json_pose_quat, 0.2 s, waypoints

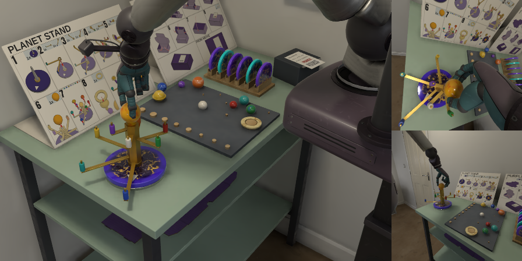R 484 289 184, -23 12 -97, 87 -42 -26, 41, tips 16 19 124, 24 75 125, 6 74 125, -10 43 56, -22 42 51. Base. Camera -308 833 764, 60 -57 -56, -69 -72 0
{"arm": {"position": [0.484, 0.289, 0.184], "rotation": [0.111, -0.840, -0.527, 0.068], "gripper": 0.041, "thumb": [0.016, 0.019, 0.124], "index": [0.024, 0.075, 0.125], "middle": [0.006, 0.074, 0.125], "ring": [-0.010, 0.043, 0.056], "little": [-0.022, 0.042, 0.051]}, "base": [0.000, 0.000, 0.000]}

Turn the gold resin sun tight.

{"arm": {"position": [0.483, 0.289, 0.183], "rotation": [0.118, -0.968, -0.221, 0.026], "gripper": 0.026, "thumb": [0.019, 0.045, 0.118], "index": [0.022, 0.064, 0.123], "middle": [0.005, 0.061, 0.122], "little": [-0.021, 0.042, 0.051]}}
